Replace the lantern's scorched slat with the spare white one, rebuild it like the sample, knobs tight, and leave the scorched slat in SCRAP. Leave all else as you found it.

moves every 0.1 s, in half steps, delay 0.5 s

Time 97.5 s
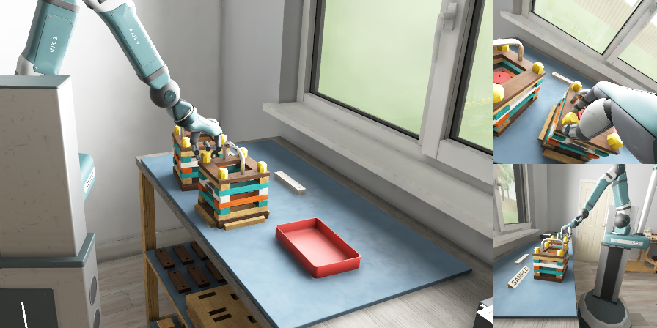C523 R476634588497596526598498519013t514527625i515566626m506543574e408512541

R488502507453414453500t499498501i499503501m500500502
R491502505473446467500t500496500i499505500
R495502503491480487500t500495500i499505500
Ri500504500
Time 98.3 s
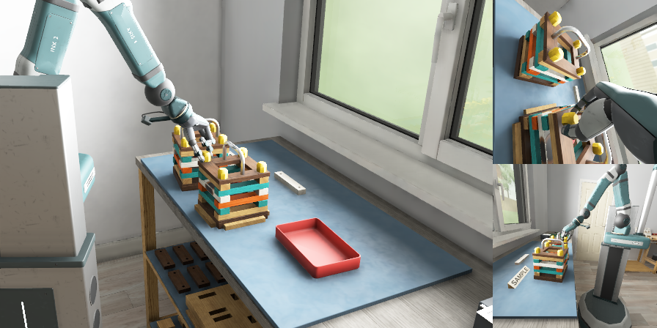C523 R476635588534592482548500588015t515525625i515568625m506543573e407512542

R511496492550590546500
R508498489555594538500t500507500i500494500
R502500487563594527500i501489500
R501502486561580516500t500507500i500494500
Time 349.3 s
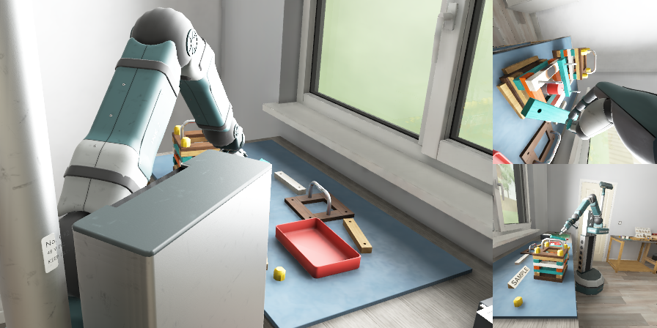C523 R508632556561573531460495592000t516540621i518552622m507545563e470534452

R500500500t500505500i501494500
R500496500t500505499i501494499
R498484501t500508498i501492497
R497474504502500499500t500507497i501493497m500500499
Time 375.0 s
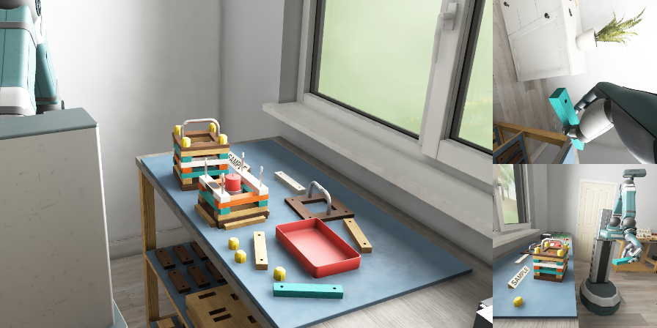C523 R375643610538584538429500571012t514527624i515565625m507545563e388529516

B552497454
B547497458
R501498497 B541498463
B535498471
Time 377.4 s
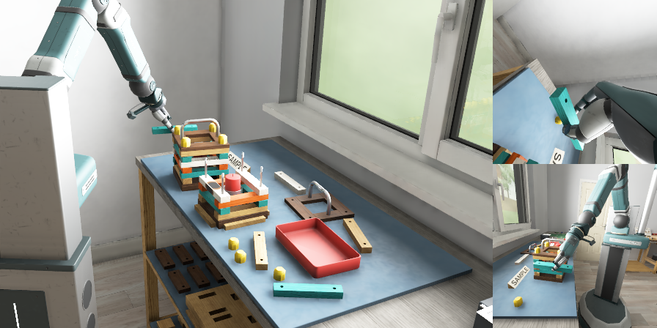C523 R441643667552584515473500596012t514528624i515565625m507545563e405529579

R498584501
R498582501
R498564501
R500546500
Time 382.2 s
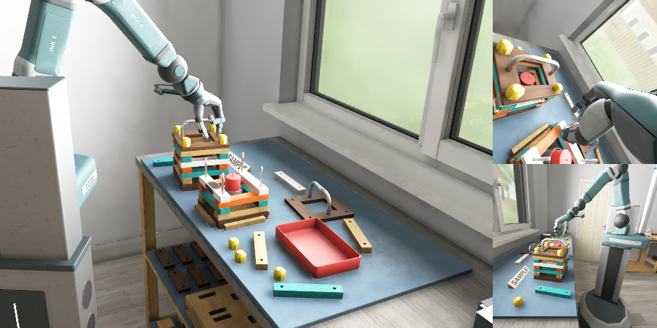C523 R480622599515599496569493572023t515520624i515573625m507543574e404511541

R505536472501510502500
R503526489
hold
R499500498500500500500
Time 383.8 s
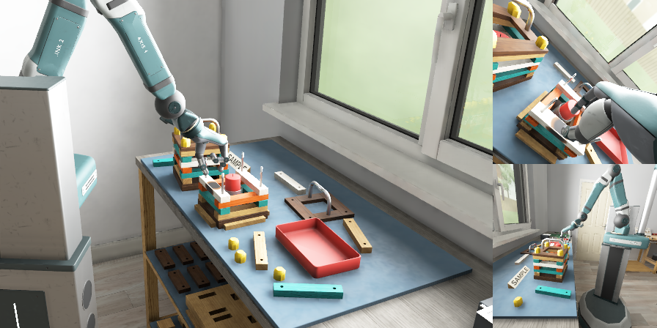C523 R482642577505600500589495546017t515524624i516569625m506543574e414514540

hold
Rt500505500i500495500
hold
Rt500505500i500495500
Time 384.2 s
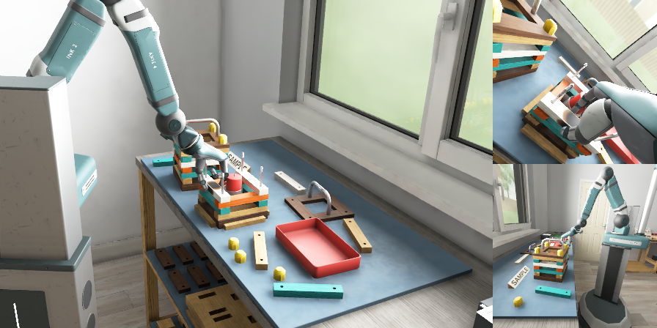C523 R482653577505600500589495546020t515522624i515571625m506543575e425519545

Rt500499500i500495500
Rt500499500i500495500
Rt500505499i500496499m500500499
Rt501513497i501492497m500500497
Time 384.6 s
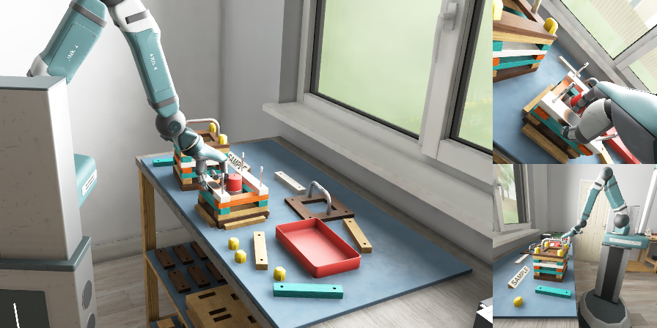C523 R482653577505600501589495546016t515524624i515569625m507543575e425520545

Rt502519495i502487495
Rm500500497
Ri502486496m500500497
Rt501516496m500500497
Rm500500497
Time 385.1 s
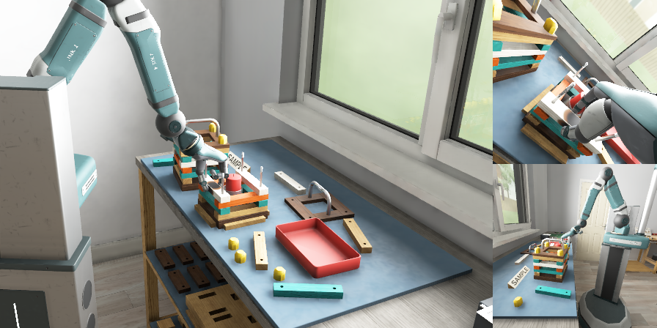C523 R482653577505600501589495546015t515524625i515564626m507543575e425520545

Rm500500497
hold
Rm500500497
hold
Rm500500497
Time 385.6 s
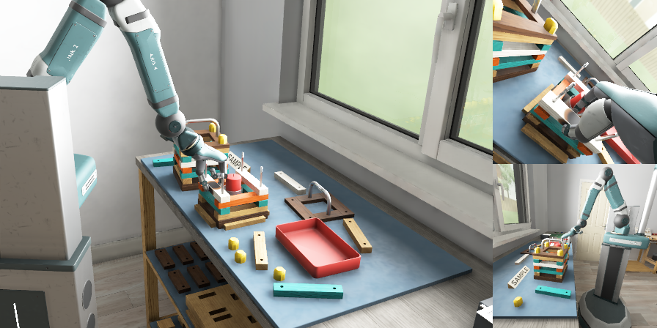C523 R482653577505600501589495546012t515527624i515564625m507543569e425520545

R500496500
R500484500
R500470500m500501499
R500460500
R500456500
R500456500
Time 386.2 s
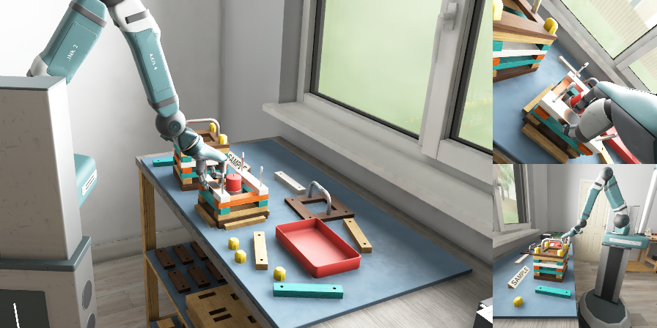C523 R482653577505600501589495546012t515527624i515564625m507544564e425520545

R500456500
R500456500
R500456500
R500460500
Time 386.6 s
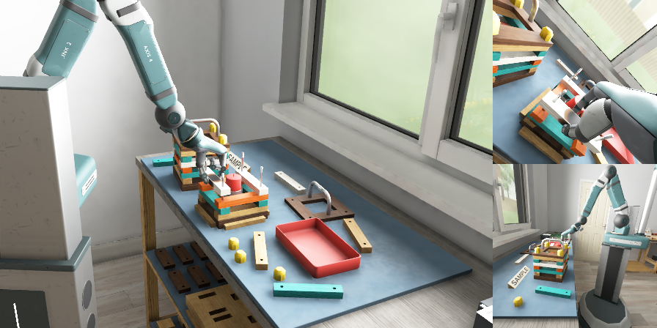C523 R482646577505600501589495546012t515527624i515565625m507544563e420517543

R500466500
R500480500
hold
hold
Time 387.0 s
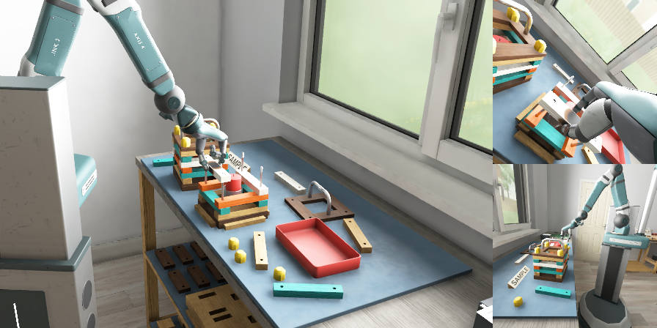C523 R482636577505600501589495546012t515527624i515565625m507544563e412513539

hold
R508482498500502500500
R522466495500504500500
R553478485500510500500
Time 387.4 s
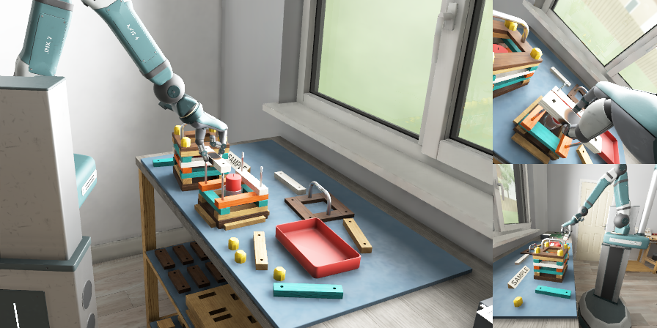C523 R482631576505600501589495546012t515527624i515565625m507544563e406511536

R583500473500514500500
R601512463500516500500
R603512455499516498500
R599510448499516498500
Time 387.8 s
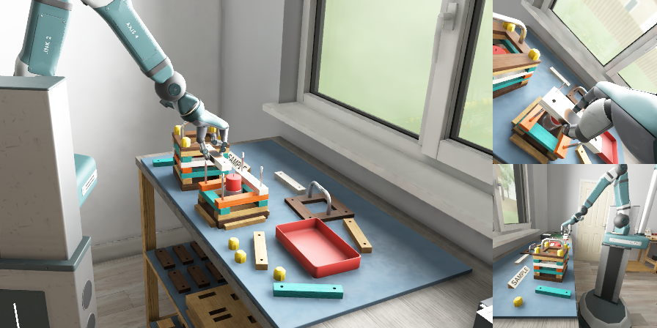C523 R483628576505600501589495545012t515527624i515565625m507544563e405510535

R597510444499516498500
R596510438499518498500
R593510433499518498500
R589510429499516498500
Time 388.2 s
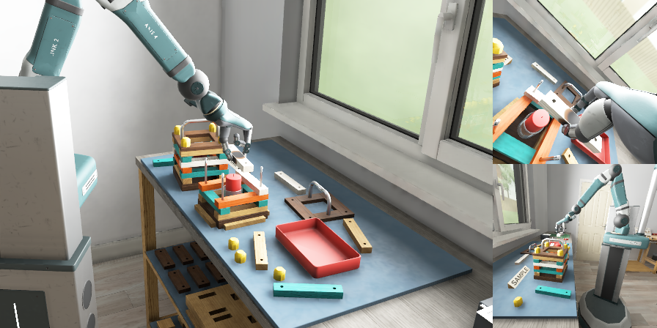C523 R501628571505600500593495535012t515527624i515565625m507544563e413513536

R585510426499516498500
R583510423499516498500
R579512420499516498500
R569526426499514498500
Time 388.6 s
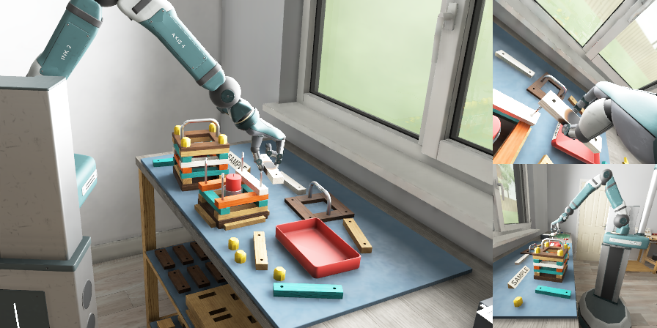C523 R521630559505600499597495523012t515527624i515565625m507544563e426519536

R552542437499510498500
R531550460499506498500
R510546485
R500528496
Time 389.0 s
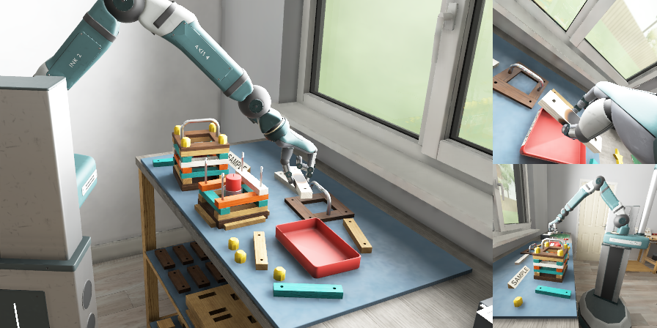C523 R540632544505600498599496512012t515527624i515565625m507544563e438526532

hold
hold
R500500500
R500502500
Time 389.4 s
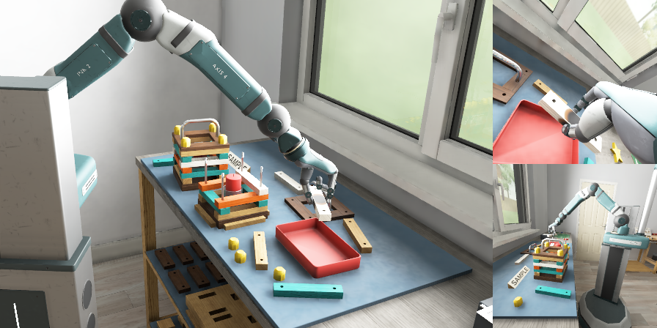C523 R549641533505600498600496506012t515527624i515565625m507544563e448535528

R500518500
R500536500
R502558499
R504570498
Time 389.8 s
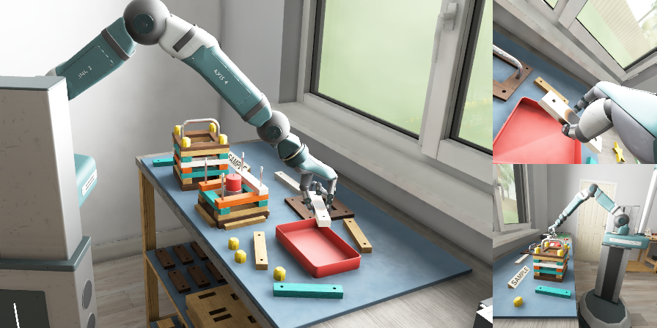C523 R549644533505600498600495506012t515527624i515565625m507544563e450537527

R504568498
R499560498
R499550498
R500542500
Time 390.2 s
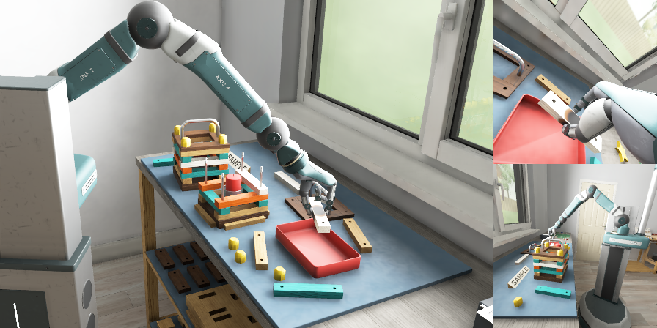C523 R549649533505600497600495506012t515527624i515565625m507544563e451539527

R500538500
R498534501t501512497i502489497
R500518500t500504499i500496499
R500506500t500499500i500501500
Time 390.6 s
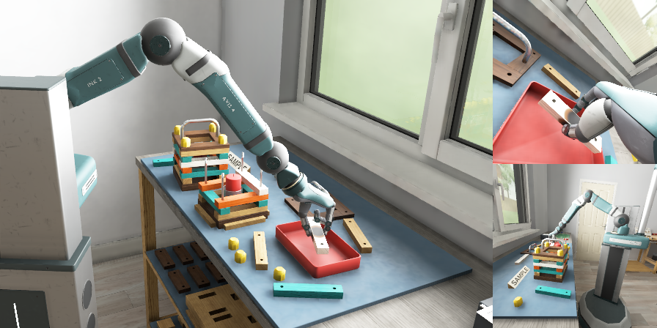C523 R549663533505600497600495506012t515527624i515565625m507544563e457547527

Rt500497500i500503500
Rt500495500i500505500
Rt500490500i500509500m500499505
Rt500489500m500500506
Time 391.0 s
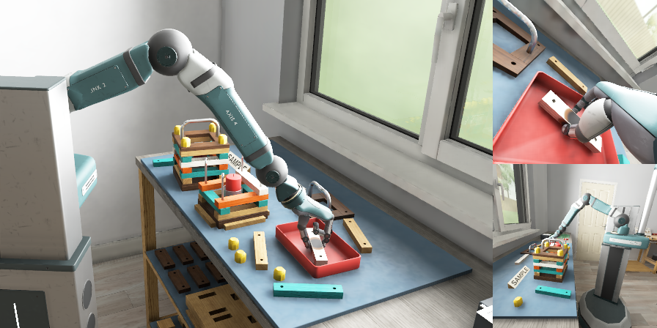C523 R550671533505600497600495506013t515527624i516565625m507544563e461553528

Rt500490500i500504500m499500507
Rm499500506
Rm500500505
hold
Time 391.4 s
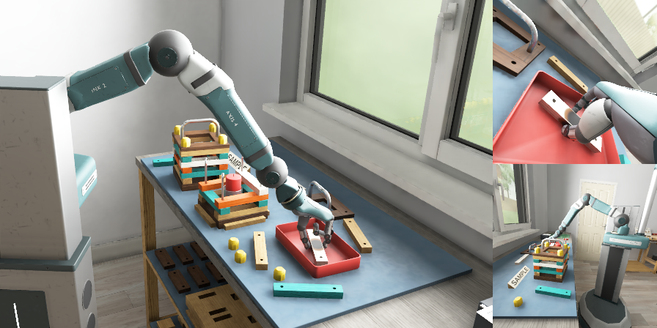C523 R550671533505600497600495506017t515525624i515569625m507544563e461553528

Rt500498501m500500502
Rt500499501
Rt500500501
hold
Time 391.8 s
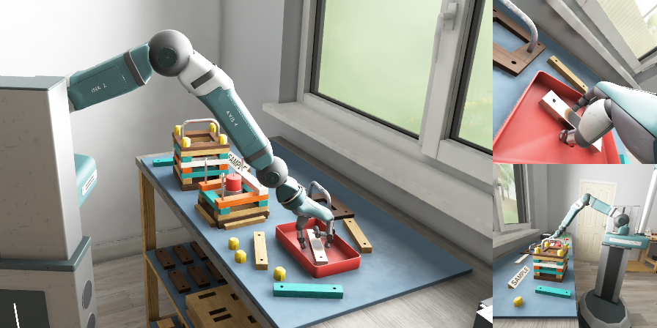C523 R550671533505600497600495506029t515516624i515575625m506544572e461553528

Rt500501500
hold
R500498500t500501500
R500480500t500502500
R501456502t500502500
R501432511
R505424527502496499500
R510444560502492499500
R514472593503488501500
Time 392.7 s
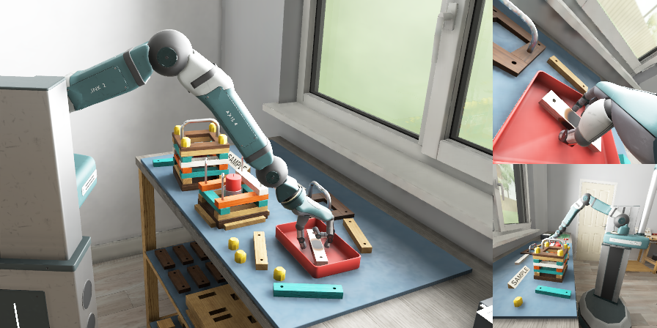C523 R549671533505600497600495506028t515516625i515575625m506544574e461553528

R515486606503486501500
R509488609503486501500
R503488610504488500500
R502488611504488500500
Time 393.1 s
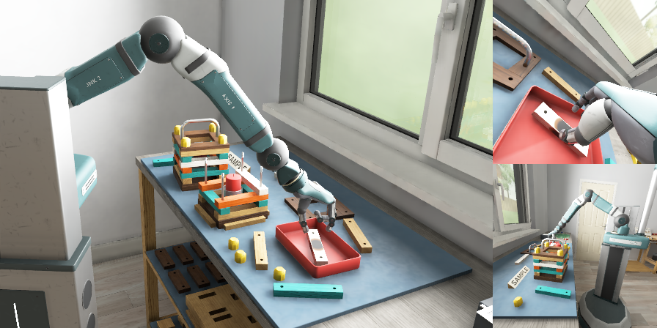C523 R550658535506600498600494507027t515518625i515575625m506544574e456545529

R500488612503486501500
R494488610503486501500
R489488609504488500500
R485488611504488500500
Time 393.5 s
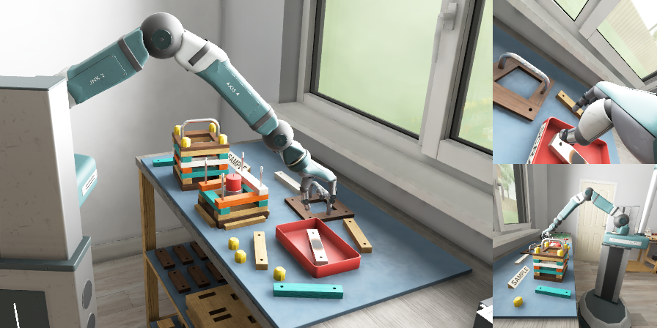C523 R553654556505600500599495516027t515518625i515575625m506544574e456546537

R483488610503488501500
R479488607503488501500
R475488607503488501500
R472488607503488501500
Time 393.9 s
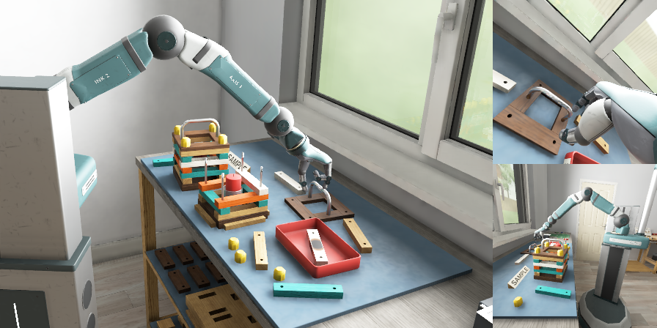C523 R553651580504600503596495526027t515518625i515575625m506544574e455548547

R469494606503488501500
R467508598503488501500
R475542571503492501500
R484574541503496501500
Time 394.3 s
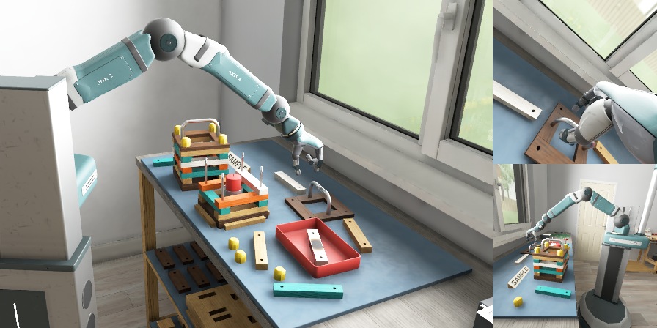C523 R549649603503600506594495535027t515518625i515575625m506544574e453551556

R492574518
R498554505
R498528501
hold
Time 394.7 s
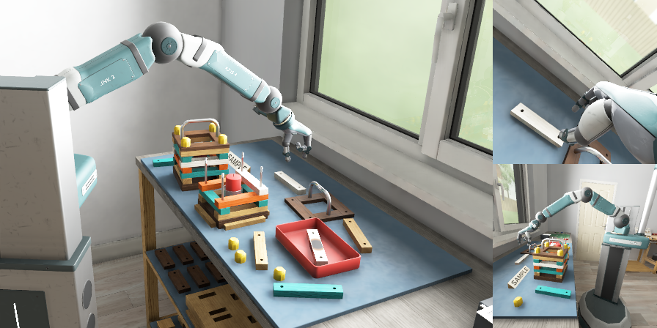C523 R543648625501600508590495543027t515518625i515575625m506544574e451555565

hold
hold
R500518500
R503536501
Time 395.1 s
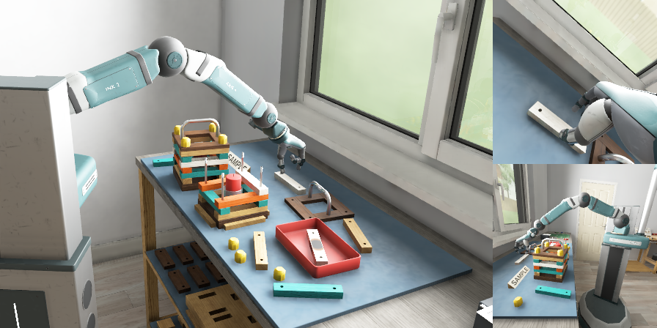C523 R541662630501600509589495545027t515518625i515575625m506544574e453564569

R503542501
R500536500
R499522498
hold
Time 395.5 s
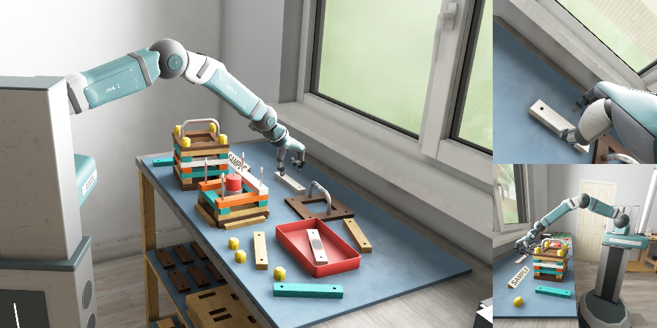C523 R541663630501600510589495545027t515518625i515575625m506544574e453564569

R500500500
Rt500505500i500495500
hold
Rt500505500i500495500
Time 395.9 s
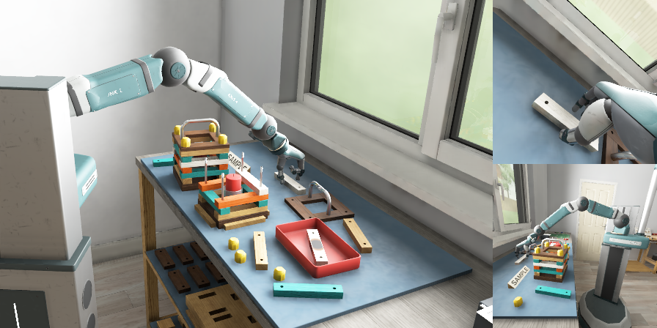C523 R541671631501600509589495545027t515518625i515575625m506544574e455570570

Rt500505500i500495500
Rt500505500i500495500
Rt500505500i500494500
Rt500506500i500494500
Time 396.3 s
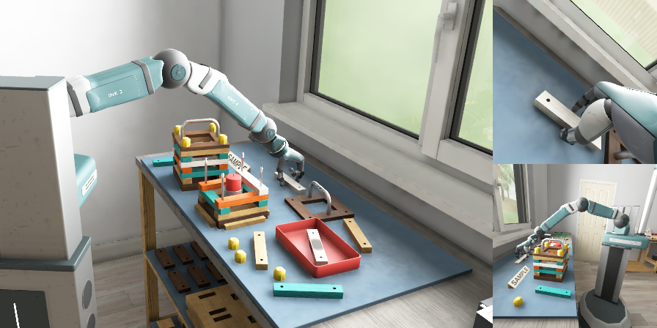C523 R541672630501600510589495545023t515520625i515573626m506544574e455571570

Rt500502499i500498499
Rt500506498i500495498m500500499
Rt500509497i501491497m500500497
Rt501511497i502489497
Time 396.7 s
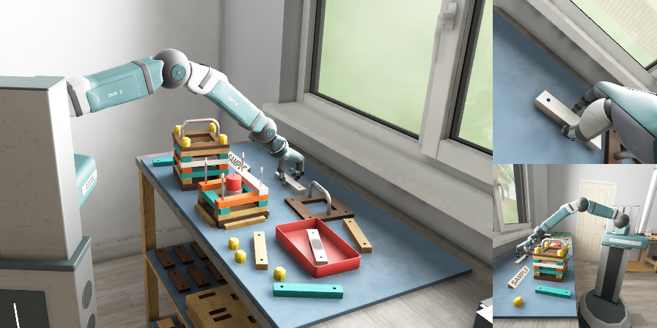C523 R541672630501600510589495545015t515525625i515567626m506544574e455571570

Rm500500497
Rm500500497
Rm500500497
R500500500499498498500m500500497
R500498500495492496500
R499498503491488496500m500500497
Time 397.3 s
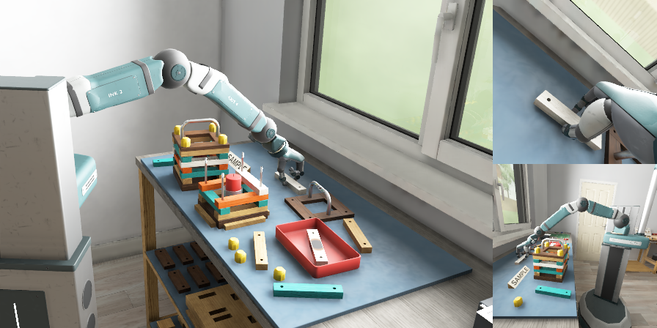C523 R541672630501600510589495545012t515527624i515566625m506544572e455571570

R499500503490486494500
R498500501490486494500t501507498i501492498
R498500501494490497500t500502500i500497500m500500501
Rt500499500i500501500m500500502
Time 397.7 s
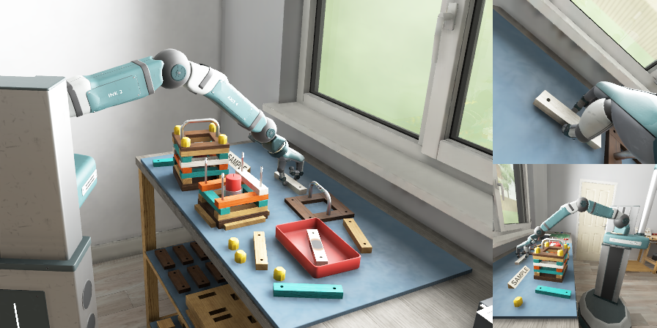C523 R541672630501600509589495545012t515528624i516566625m506544568e455571570

Rt500497500i500503500
Rt500495500i500505500
Rt500492500i500508500m500500502
Rt500494500m500500505
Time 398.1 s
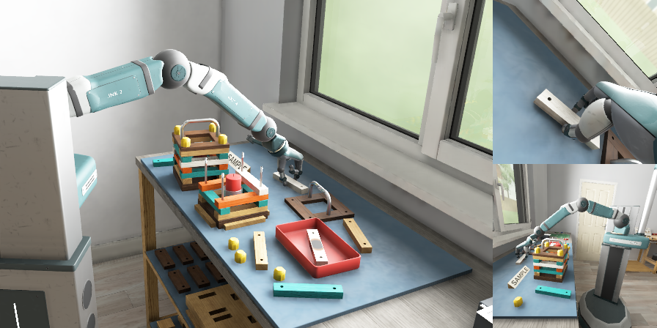C523 R541672630505600503584495554012t515528624i516566625m506544566e455571571

Ri499504500m500500505
Rm500500504
hold
Rm500500502
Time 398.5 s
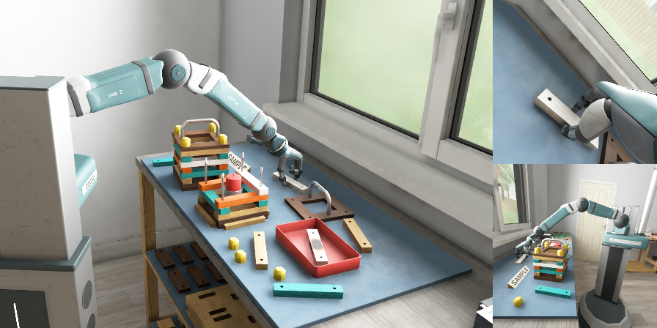C523 R541672631505600502583495556017t515524624i516569625m506544568e455571571

Rm500500501
hold
hold
R497500506500498500500
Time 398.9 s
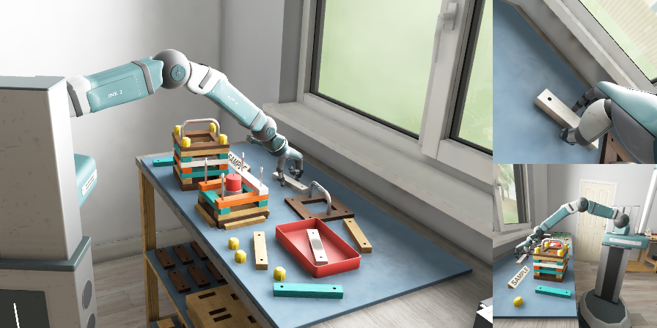C523 R541672631505600502583495556026t515519624i515575626m506544574e455571571

R493502513499496498500t500505500i500494500
R494502510
R497500504i500494500
Rt500504500i500494500
Ri500494500
Rt500504500i500494500
Rt500504500i501494500
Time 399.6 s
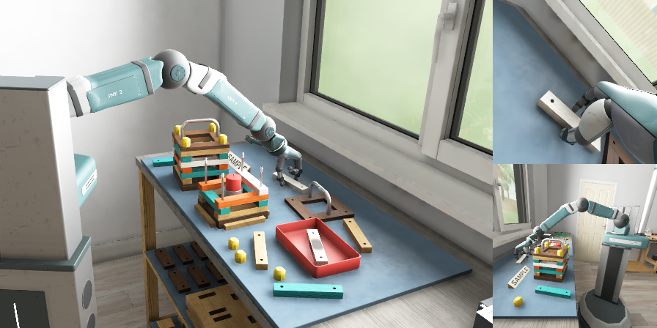C523 R540672632506600501582494557023t515521624i515573626m506544574e455571571

Rt500502500i500496499
Rt500508498i501490497m500500498
Rt501514496i502485495m500500497
Rt501516496i502485495m500500497
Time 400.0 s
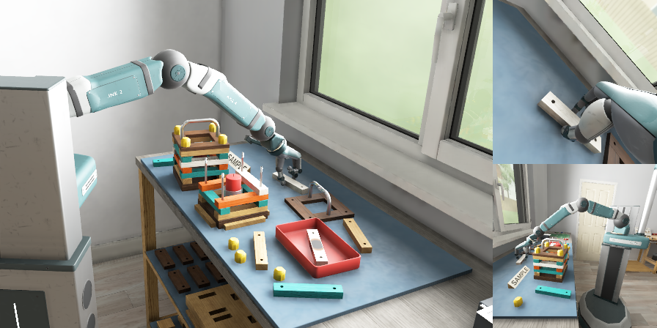C523 R540672632506600502582494557015t515525624i515566626m506544574e454571572

Rt502517496i503484495m500500497
Rt501517496m500500497
Rm500500497
Rm500500497
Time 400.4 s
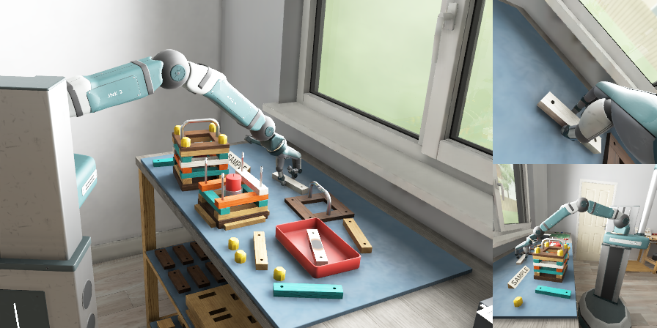C523 R540672632506600502582494557013t515525624i515564626m506544573e454571572

hold
Rm500500497
hold
Rm500500497
R500496500
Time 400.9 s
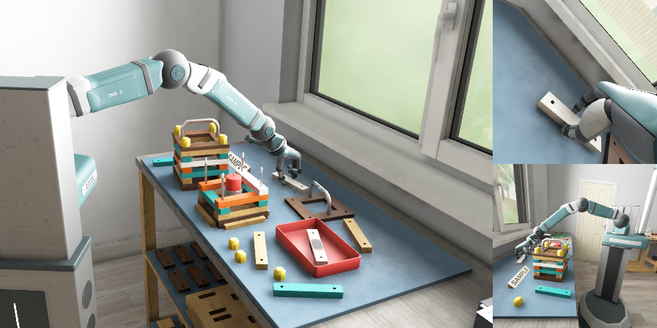C523 R540672632506600502582494557012t515526624i516563626m506544569e454571572

R500478500
R500454500t502516496m500501498
R500424500
R500404500498500501500
R499394498
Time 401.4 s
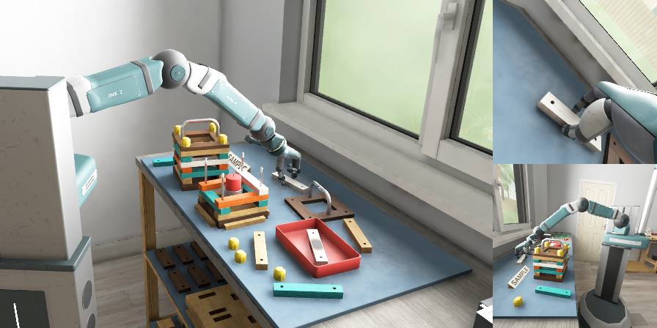C523 R540672632506600502582494557012t515526624i516564626m507544564e454571572

R494394494
R481400478
R468410463500502500500
R451432445500504500500
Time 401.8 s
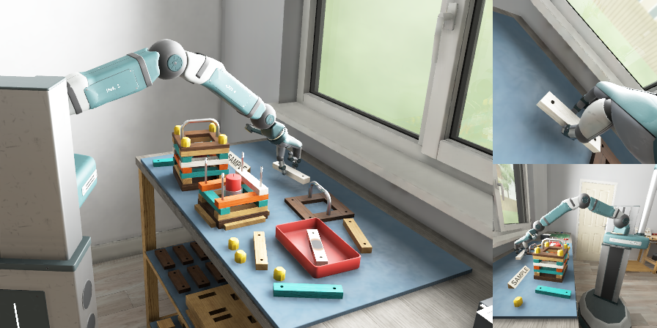C523 R540660632506600502582494557013t515526624i516563626m507545562e453565571

R439458431500504500500
R431480424501506502500
R427494421499506503500
R424500421498506501500
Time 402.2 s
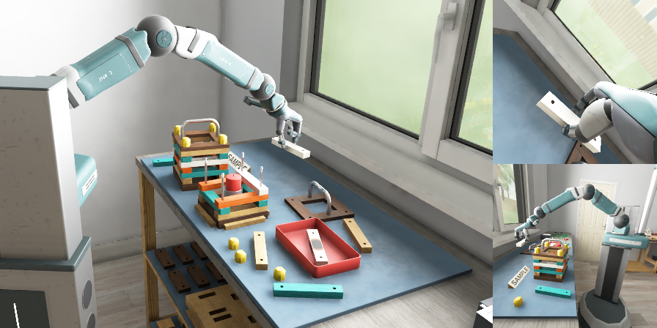C523 R537638629506600501582494557013t515526624i516563626m507545562e447550567

R423502421498506501500
R421502422498506501500
R420502425498506501500
R419502428499506503500
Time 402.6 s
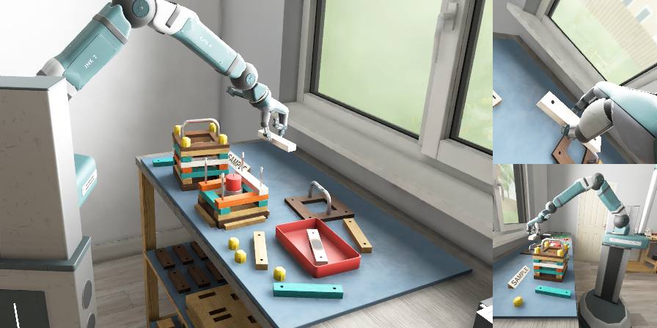C523 R524630615506600502584494554013t515526624i516563626m507545562e437532558

R419502428499506503500
R420500430500506500500
R424500437500506500500t503517495
R438502450
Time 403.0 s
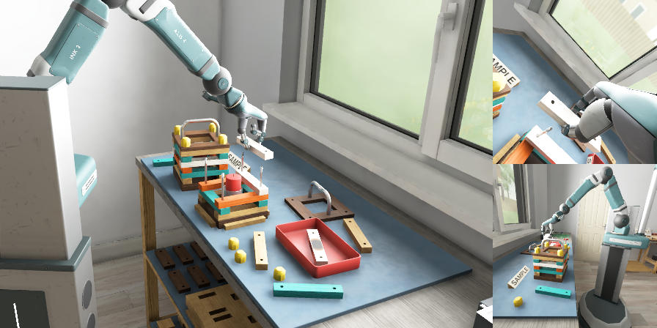C523 R507630598506600502586494550013t515526624i516563626m507545562e425521549

R457502464498502501500
R479502482
R494500494
hold
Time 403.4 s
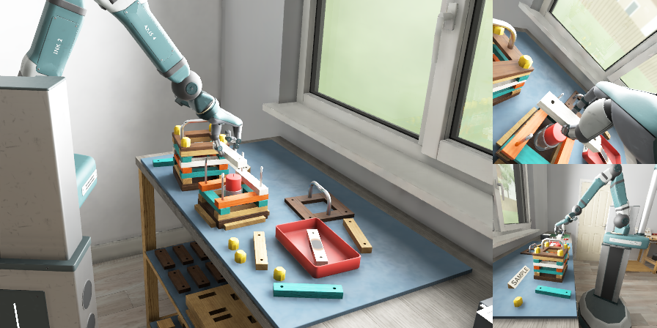C523 R490630583507600502588493547013t515526624i516563626m507545562e413513540

hold
R502508499498498501500
R502516499496496500500t501516496
R502518499497496499500
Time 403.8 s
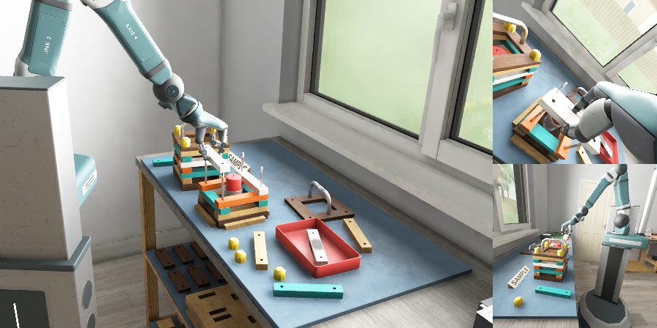C523 R482630577507600501589494545013t517526624i516564626m507545562e405510536

R500514500
hold
R500502500
hold
